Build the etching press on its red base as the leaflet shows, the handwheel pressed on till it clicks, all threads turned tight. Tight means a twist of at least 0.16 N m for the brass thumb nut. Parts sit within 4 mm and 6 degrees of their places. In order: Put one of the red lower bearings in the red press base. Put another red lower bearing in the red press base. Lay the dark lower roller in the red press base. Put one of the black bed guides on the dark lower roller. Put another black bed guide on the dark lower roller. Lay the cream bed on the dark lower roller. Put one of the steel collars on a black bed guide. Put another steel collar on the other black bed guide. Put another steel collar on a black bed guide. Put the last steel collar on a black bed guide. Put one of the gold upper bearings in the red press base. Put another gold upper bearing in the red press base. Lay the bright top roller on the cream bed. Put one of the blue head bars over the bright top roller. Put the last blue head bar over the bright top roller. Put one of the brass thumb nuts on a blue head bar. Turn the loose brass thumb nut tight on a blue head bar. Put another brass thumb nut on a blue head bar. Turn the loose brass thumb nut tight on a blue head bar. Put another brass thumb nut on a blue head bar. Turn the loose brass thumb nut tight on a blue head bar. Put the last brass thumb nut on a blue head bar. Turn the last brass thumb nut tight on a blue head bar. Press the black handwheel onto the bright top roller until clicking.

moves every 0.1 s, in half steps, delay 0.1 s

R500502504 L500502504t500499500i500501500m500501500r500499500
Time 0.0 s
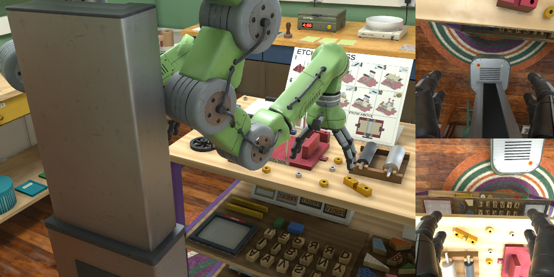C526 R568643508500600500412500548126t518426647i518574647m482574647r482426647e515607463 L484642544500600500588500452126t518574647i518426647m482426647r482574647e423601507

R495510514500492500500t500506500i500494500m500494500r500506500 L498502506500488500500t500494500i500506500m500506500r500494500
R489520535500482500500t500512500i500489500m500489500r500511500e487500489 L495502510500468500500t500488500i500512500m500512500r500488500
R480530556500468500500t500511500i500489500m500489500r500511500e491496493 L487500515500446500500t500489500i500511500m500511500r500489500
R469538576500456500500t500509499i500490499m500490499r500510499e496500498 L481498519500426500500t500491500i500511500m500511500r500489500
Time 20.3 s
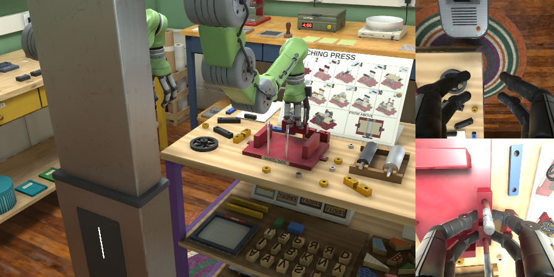C526 R570662604510600500552495585013t518486646i518515646m482515645r482486645e524611538 L454636605500600500417500556044t518530646i518470646m482470646r482529646e413602546

R498524498
hold
hold
Rt500525487i500464479m500465481r500535479
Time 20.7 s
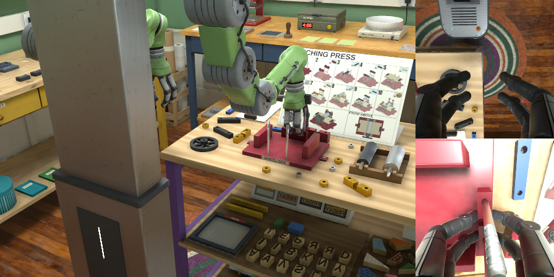C526 R570668604510600500552495586013t518486646i518515646m482515645r482486645e524612538 L454636605500600500417500556044t518530646i518470646m482470646r482529646e413602546

R500500498t500509497i500486495m500487496r500513495
Rt500499500i500500501m500500501r500500501
Rt500499500i500501500m500501500r500499500
Rt500499499i500501499m500501499r500499499
Rt500499499i500501499m500501499r500499499
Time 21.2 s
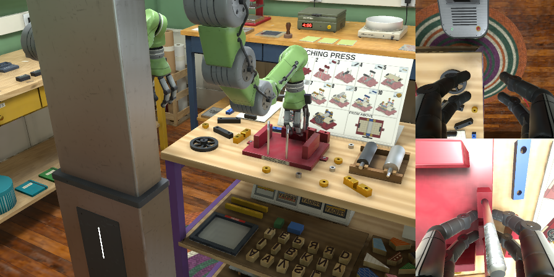C526 R570668604510600500552495586018t518483646i518517647m482517647r482483646e524612538 L453636605500600500417500556044t518530646i518470646m482470646r482529646e413602546

Rt500495500i500505500m500505500r500495500
Rt500493500i500507500m500507500r500493500
Rt500495501i500505500
Rm500502500r500497500
R498498498t500494500i500506500m500506500r500494500
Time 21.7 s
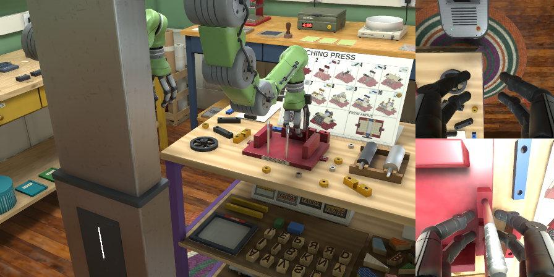C526 R570668604510600500552495586029t518478646i518523646m482522646r482478646e524612538 L454636605500600500417500556044t518530646i518470646m482470646r482529646e413602546

R498494498t500493500i500507500m500507500r500493500
R498474500t500494500
R498450502
R496420506
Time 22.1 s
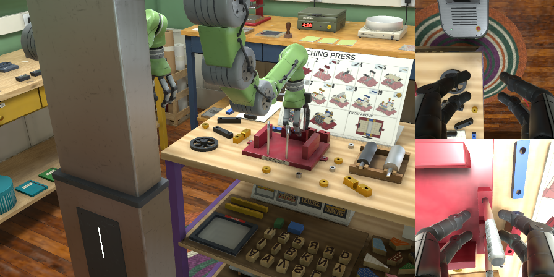C526 R570665604510600500552495586043t518470646i518529646m482529646r482471646e524611538 L454636605500600500417500556044t518530646i518470646m482470646r482529646e413602546

R493396513i500501500r500499500
R484392533500502504500
R474406556500506506500
R468444581503506508500
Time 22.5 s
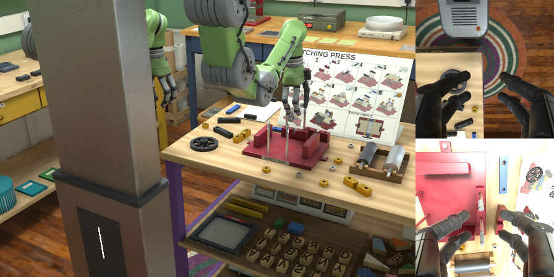C526 R569648606510600501552494585045t518470646i518531646m482531646r482469646e526605543 L454636605500600500417500556044t518530646i518470646m482470646r482529646e413602546

R461490593503506510500
R466514581503506510500
R474516558503506508500
R484510531
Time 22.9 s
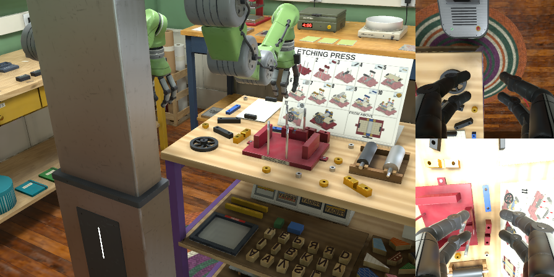C526 R561639626503600501556497583046t518470646i518531646m482531646r482469646e528596556 L453636606500600500417500556044t518530646i518470646m482470646r482529646e413602546

hold
hold
hold
hold
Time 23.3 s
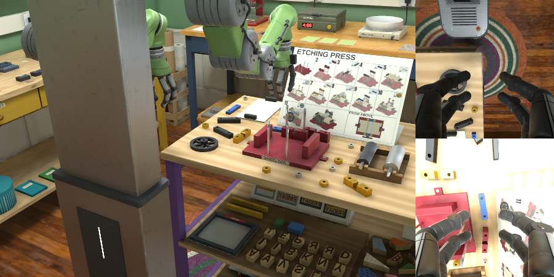C526 R559640630501600502558498582046t518470646i518531646m482531646r482469646e528594559 L453636605500600500417500556044t518530646i518470646m482470646r482529646e413602545

hold
hold
R500502500
R500502498
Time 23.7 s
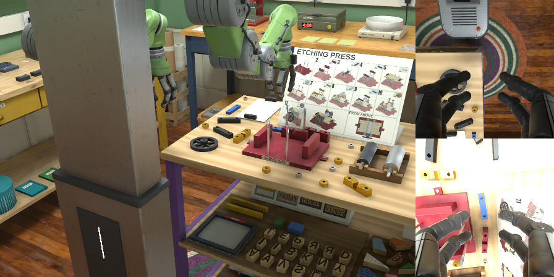C526 R559641630501600502558497582046t518470646i518531646m482531646r482469646e528594559 L453636605500600500417500556044t518530646i518470646m482470646r482529646e413602546

hold
hold
hold
B500498500
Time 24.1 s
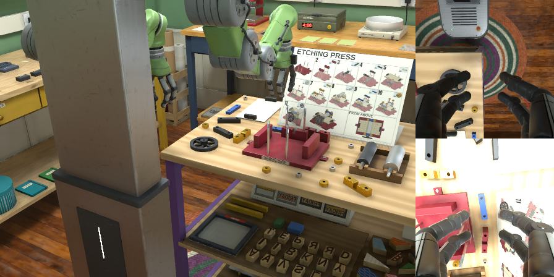C526 R559641630501600502558497582046t518470646i518531646m482531646r482469646e528594559 L453636605500600500417500556044t518530646i518470646m482470646r482529646e413602545

B500488500
B499474500
R508502493 B499461500
B499453500
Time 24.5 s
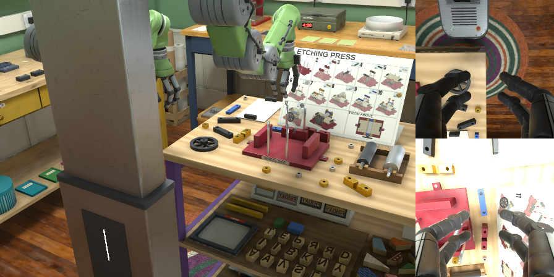C526 R564641627502600502557497582046t518470646i518531646m482531646r482469646e532594556 L458637603501600499417501556044t518530646i518470646m482470646r482529646e417602543

B499451500
B499456501
B499466501
B500480500
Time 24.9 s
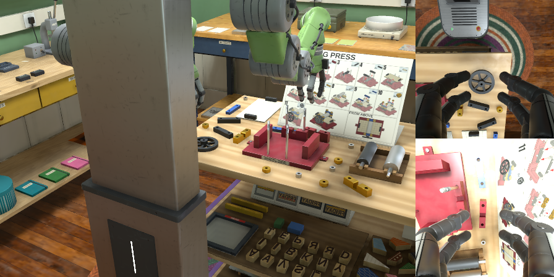C526 R584641614500600503558497582046t518470646i518531646m482531646r482469646e549594545 L478636589499600500417499556044t518530646i518470646m482470646r482529646e434602532

hold
hold
hold
hold
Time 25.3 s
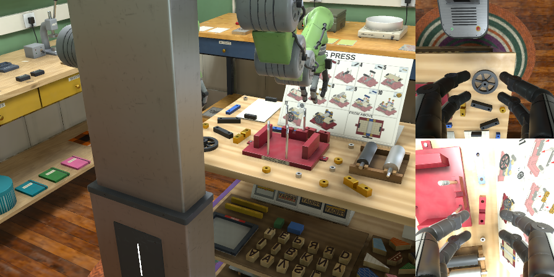C526 R584641614501600502557497582046t518470646i518531646m482531646r482469646e553594543 L478636590500600500417500556044t518530646i518470646m482470646r482529646e439602529

hold
hold
hold
hold
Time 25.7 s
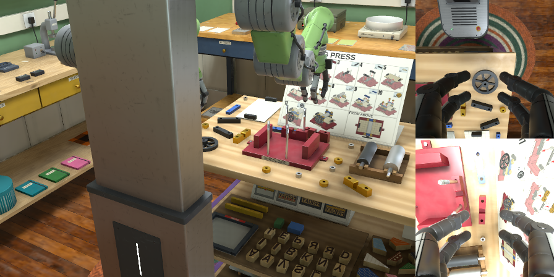C526 R585641613501600502558497582046t518470646i518531646m482531646r482469646e553594543 L479636589500600500417500556044t518530646i518470646m482470646r482529646e438602529

hold
R492516499503508510500
R492536497507514518500
R496556494507510514500
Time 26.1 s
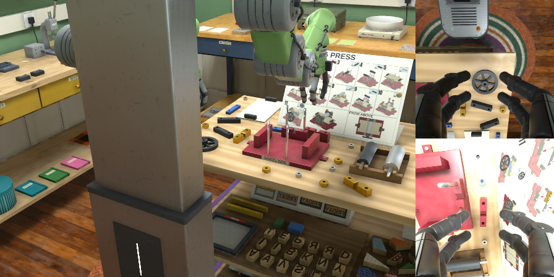C526 R584643613497600504561499579046t518470646i518531646m482531646r482469646e554594542 L478636589500600500417500556044t518530646i518470646m482470646r482529646e438602529

R500570496
R502576496
R500572498
R498560498
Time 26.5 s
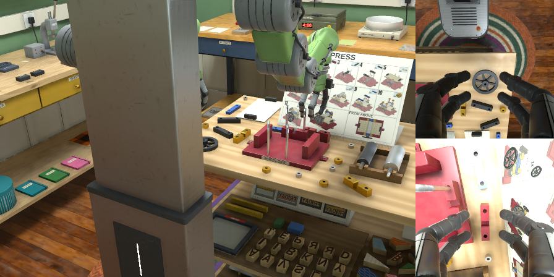C526 R584658613492600506563500578046t518470646i518531646m482531646r482469646e554598540 L479636589500600500417500556044t518530646i518470646m482470646r482529646e438602529

R498544500
R500524500
hold
hold
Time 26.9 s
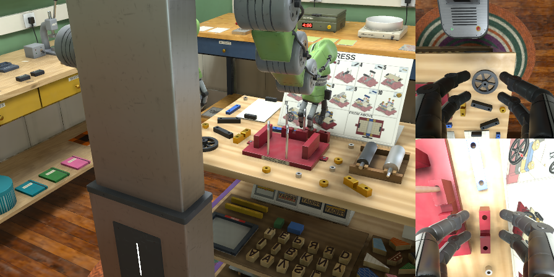C526 R583666613493600506563500578046t518470646i518531646m482531646r482469646e554599540 L479636589500600500417500556044t518530646i518470646m482470646r482529646e438602529

R500500498500500500500
hold
hold
hold
hold
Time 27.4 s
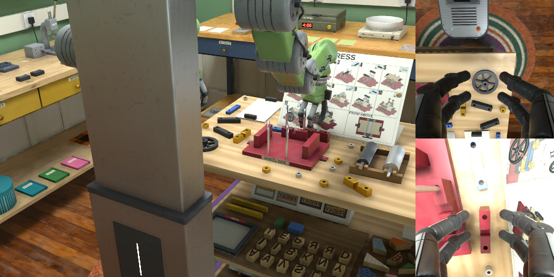C526 R583666613493600506563500578046t518470646i518531646m482531646r482469646e554599540 L479636589500600500417500556044t518530646i518470646m482470646r482529646e438602529

R500500496
R498498496
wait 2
R500502498
hold
R502506498t500505500i500495500m500496500r500504500
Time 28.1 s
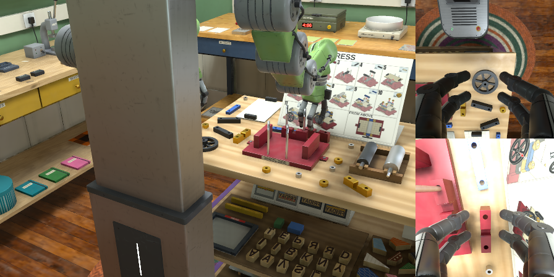C526 R583665613493600506563500578046t518470646i518531646m482531646r482469646e554599540 L479636589500600500417500556044t518530646i518470646m482470646r482529646e438602529

R502512498
R504520498t500505500m500496500
R502526498t500504500i500495500m500496500r500504500
R502526498t500504500m500496500
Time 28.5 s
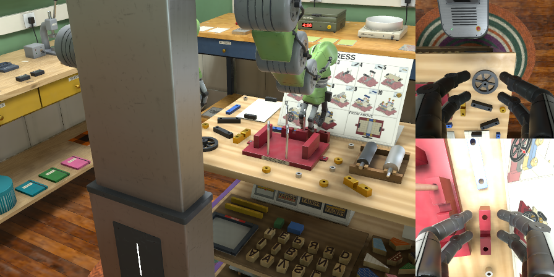C526 R584667613493600506563500578037t518474646i518527646m482528646r482472646e555599540 L479636589500600500417500556044t518530646i518470646m482470646r482529646e438602529

R500520498502500500500t500504500i500496500m500496500r500504500
R500512498t500504500i500496500m500496500r500503500
Rt500504500i500496500m500496500r500503500
Rt500504500i500496500m500496500r500503500
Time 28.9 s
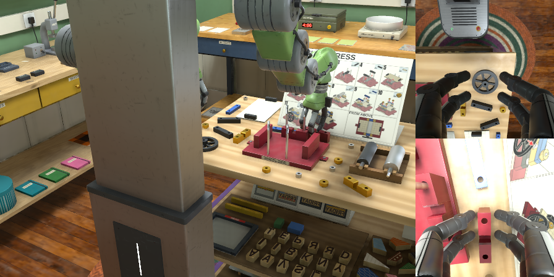C526 R584672613492599506563500578027t518480646i518522646m482523646r482477646e555599540 L479636589500600500417500556044t518530646i518470646m482470646r482529646e438602529

Rt500504500i500496500m500496500r500503500
Rt500504500i500496500m500496500r500503500
Rt500505500i500496500m500496500r500503500
Rt500499500i500501500m500496500r500503501
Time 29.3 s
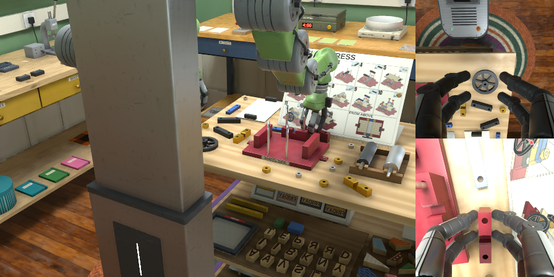C526 R584672613492599507563500578018t518484647i518518647m482518646r482480646e555599540 L479636589500600500417500556044t518530646i518470646m482470646r482529646e438602529

Rm500496501r500503501
Rm500501500r500504500
Rr500505500
Rt500506498i500492497m500490496r500508497
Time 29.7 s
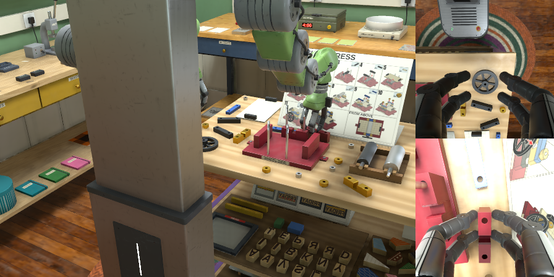C526 R584672613492599507563500578020t518483647i518518647m482516647r482483647e555599540 L479636589500600500417500556044t518530646i518470646m482470646r482529646e438602529

Rt500517493i500476490m500474489r500523489
Rt500525487i500465481m500463479r500534480
Rt500526486i500464479m500462477r500536478
Rt500528484i500463477r500535478
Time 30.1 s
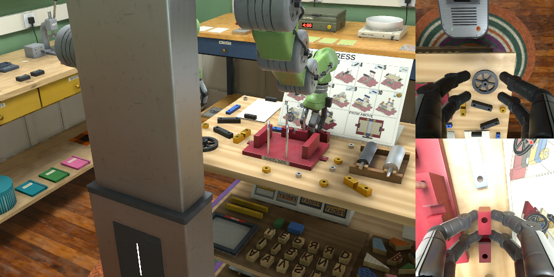C526 R584672613493600506563500578014t519485646i518515646m482511645r482488645e555599540 L479636589500600500417500556044t518530646i518470646m482470646r482529646e438602529

R498502498500500502500t500532480i500458471m500459471r500541472
R496498498i500457470r500541471
R496484498t500532480m500459470
R496462498t500530482i500460473m500461473r500538474
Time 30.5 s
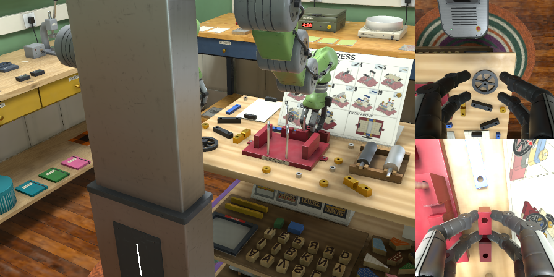C526 R584671613493600506563500578013t519486645i518515645m482511645r482488645e555599540 L479636589500600500417500556044t518530646i518470646m482470646r482529646e438602529

R500442500t500524488i500466481m500467481r500531482
R500428498t500524487i500466480m500467479
R500420498t500527484i500462476m500463475r500535477
R500420498t500530482i500458472m500460471r500539473
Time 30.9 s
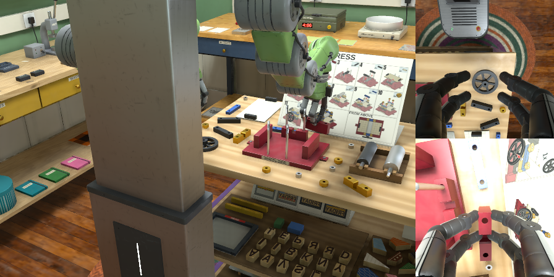C526 R584660613492599507563500578013t519486645i518515646m482511646r482488645e554599539 L479636589500600500417500556044t518530646i518470646m482470646r482529646e438602529

R491418493t500532481i500457470m500458469r500540471
R478412480498498500500
R459418463498496500500
R438436444498494500500
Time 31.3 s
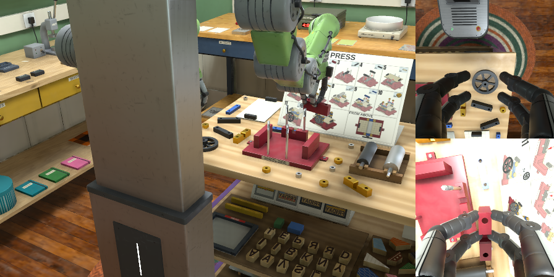C526 R582642611492599507563500578013t519486645i518515645m482511646r482488645e554598539 L479636589500600500417500556044t518530646i518470646m482470646r482529646e438602529

R425462429498494502500
R416484424498492502500
R416498422498492500500
R416502420498492500500
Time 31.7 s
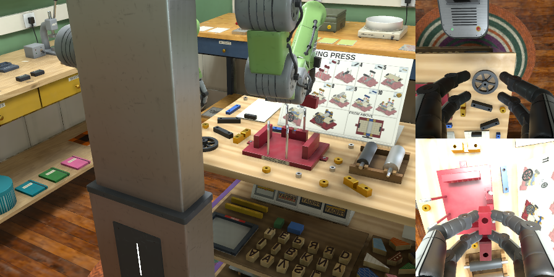C526 R566633597492599507559499581013t519486645i518515645m482512646r482488645e545601527 L479636589500600500417500556044t518530646i518470646m482470646r482529646e438602529

R418504424496492502500
R423504429496492502500
R440510442498494500500
R461522463498496500500
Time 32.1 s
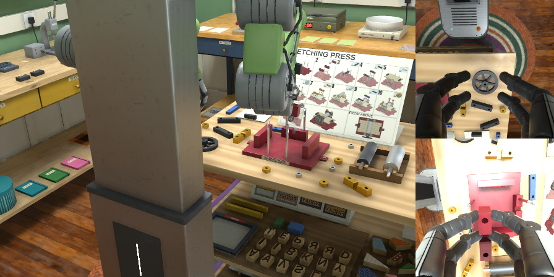C526 R549633581491599506554499584013t519486645i518515645m482512646r482488645e535602509 L479636589500600500417500556044t518530646i518470646m482470646r482529646e439602529

R481526481m500457468
hold
hold
hold
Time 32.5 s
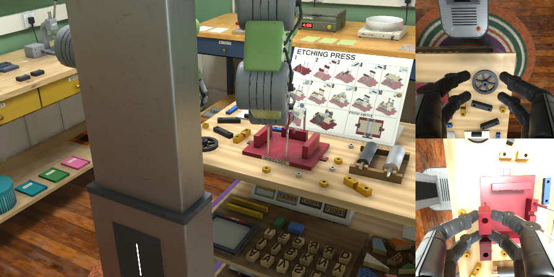C526 R543636576491599505553500585013t519486645i518515645m482512646r482488645e532605504 L479636589500600500417500556044t518530646i518470646m482470646r482529646e439602529

hold
hold
hold
R498502498
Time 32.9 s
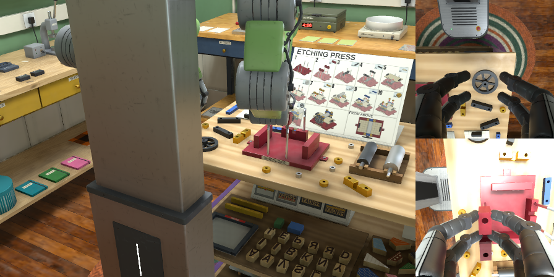C526 R544636576491599505553500585013t519486645i518515645m482512646r482488645e532605504 L479636589500600500417500556044t518530646i518470646m482470646r482529646e439602529

hold
hold
R500502498
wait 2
R500506498500498498500
R502510496500498496500
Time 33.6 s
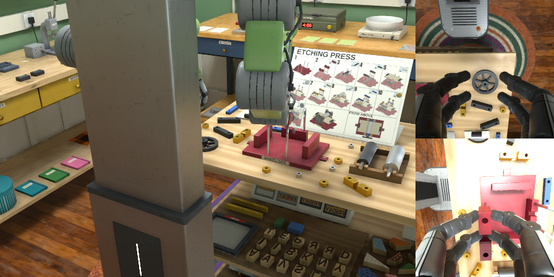C526 R543636576491599505553500585013t519486645i518515645m482512646r482488645e532605504 L479636589500600500417500556044t518530646i518470646m482470646r482529646e439602529

R502512496500500494500
R502512496502500494500e498500496
R502514498e498498494
R500512498t500531481m500457467r500540472e500496498
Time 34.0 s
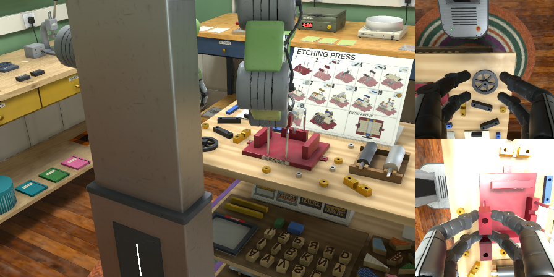C526 R544638576495600505552498585013t519486645i518515645m482512646r482488645e532606503 L479636589500600500417500556044t518530646i518470646m482470646r482529646e439602529

R500512498500500500500e500498500
R498512498e500498500
R498510498e500498500
R500510498e500498498
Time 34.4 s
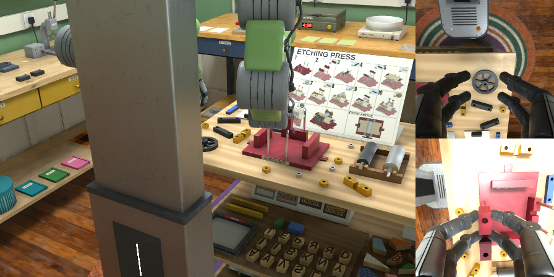C526 R544641576495600505552498585013t519486645i518515645m482512646r482488645e531606502 L479636589500600500417500556044t518530646i518470646m482470646r482529646e439602529

R500512498
R500512498
R500510498
R500510498
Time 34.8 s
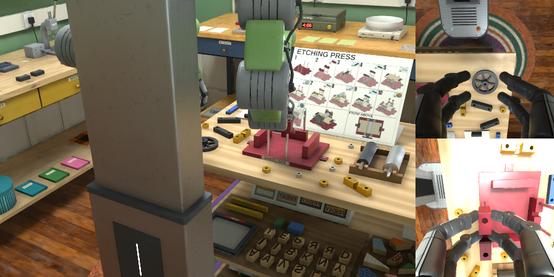C526 R544643576495600505552498585013t519486645i518515645m482512646r482488645e531607502 L479636589500600500417500556044t518530646i518470646m482470646r482529646e439602529

R498512498
R500512498
R500512498
R500512498
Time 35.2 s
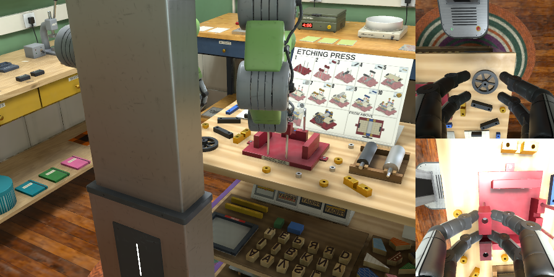C526 R544645576495600505552498585013t519486645i518515645m482512646r482488645e531609501 L479636589500600500417500556044t518530646i518470646m482470646r482529646e439602529

R500512498
R500510498
R500506498
hold
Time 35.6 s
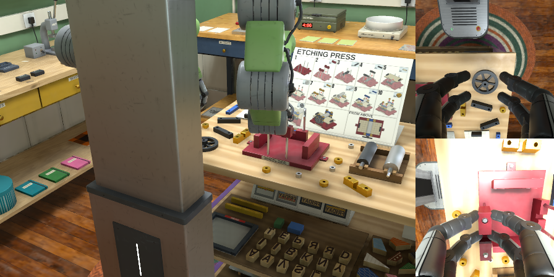C526 R544648576495600505552498585013t519486645i518515645m482512646r482488645e531610501 L479636589500600500417500556044t518530646i518470646m482470646r482529646e439602529

hold
R500520498
R500540498
R500550498m500457466r500539473
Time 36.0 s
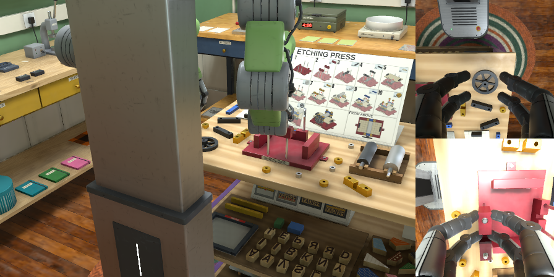C526 R544648576495600505552498585013t519486645i518515645m482512646r482488645e531611501 L479636589500600500417500556044t518530646i518470646m482470646r482529646e439602529

R500550498
R500550498
R500548498
R500546496
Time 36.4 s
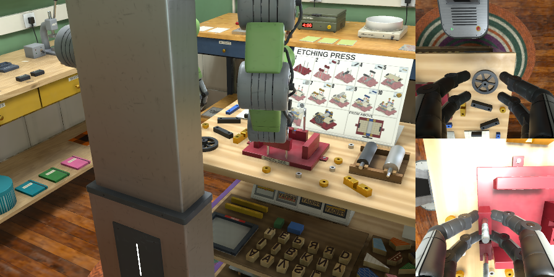C526 R544660576495600505552498585013t519486645i518515645m482512646r482488645e531615499 L479636589500600500417500556044t518530646i518470646m482470646r482529646e439602529

R500540496
R500524498
hold
hold
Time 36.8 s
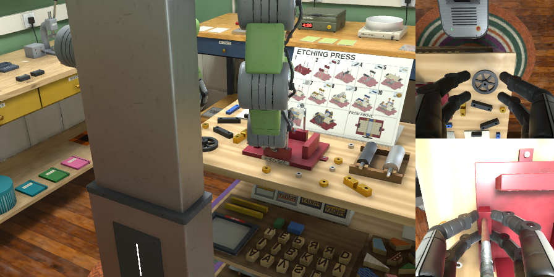C526 R544667576495600505552498585013t519486645i518515645m482511646r482488645e530617498 L479636589500600500417500556044t518530646i518470646m482470646r482529646e439602529

hold
Rt500517492i500475488m500475486r500522489
Rt499500500i500499500m500499500r500501500
Rt500499500i500501500m500501500r500499500
Rt500499500i500501500m500502500r500498500
Rt500499499i500501499m500503500r500497500
